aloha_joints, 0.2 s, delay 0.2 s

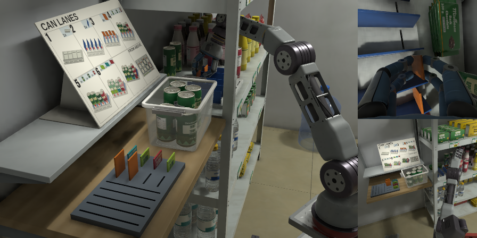R joints 100 35 51 27 87 -35, 302 -688 64, 43 -19 -88, 35 -86 36, 16, tips 19 -15 146, 18 17 147, -18 16 147, -18 -16 146. Torso joints 95. Base. Camera 1387 407 600, -59 -68 -44, -75 66 -1
[1.740, 0.613, 0.883, 0.471, 1.517, -0.613, 0.12, 0.019, -0.015, 0.146, 0.018, 0.017, 0.147, -0.018, 0.016, 0.147, -0.018, -0.016, 0.146, 0.095, 0.000, 0.000, 0.000]

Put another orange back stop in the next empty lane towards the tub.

[1.805, 0.520, 0.992, 0.635, 1.523, -0.698, 0.11, 0.019, -0.015, 0.146, 0.018, 0.015, 0.146, -0.018, 0.015, 0.146, -0.018, -0.015, 0.147, 0.095, 0.000, 0.000, 0.000]
